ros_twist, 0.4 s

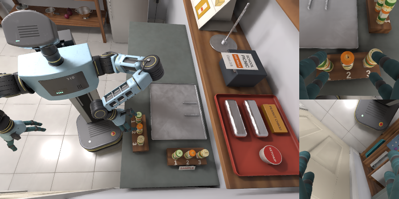R 302 -218 274, 0 0 -100, -39 92 0, 112, tips 19 -66 131, 19 66 131, -19 66 131, -19 -66 131. L 382 267 227, 23 64 -74, 94 -34 0, 65, tips 19 41 131, 19 -41 131, -19 -41 131, -19 41 131. Base. Camera 671 181 1027, -43 24 -87, 36 93 8

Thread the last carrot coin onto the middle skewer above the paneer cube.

right_twist: {linear: {x: 0.001, y: -0.005, z: -0.001}, angular: {x: 0.00, y: 0.00, z: 0.00}}
right_gripper: {position: 0.112}
right_thumb: {thumb_x: 0.000, thumb_y: 0.000, thumb_z: 0.000}
right_index: {index_x: 0.000, index_y: 0.000, index_z: 0.000}
right_middle: {middle_x: 0.000, middle_y: 0.000, middle_z: 0.000}
right_ring: {ring_x: 0.000, ring_y: 0.000, ring_z: 0.000}
left_twist: {linear: {x: -0.035, y: -0.142, z: 0.049}, angular: {x: 0.25, y: -0.07, z: 0.13}}
left_gripper: {position: 0.066}
left_thumb: {thumb_x: 0.000, thumb_y: 0.000, thumb_z: 0.000}
left_index: {index_x: 0.000, index_y: 0.000, index_z: 0.000}
left_middle: {middle_x: 0.000, middle_y: 0.000, middle_z: 0.000}
left_ring: {ring_x: 0.000, ring_y: 0.000, ring_z: 0.000}
cmd_vel: {linear: {x: 0.000, y: 0.000}, angular: {z: 0.000}}
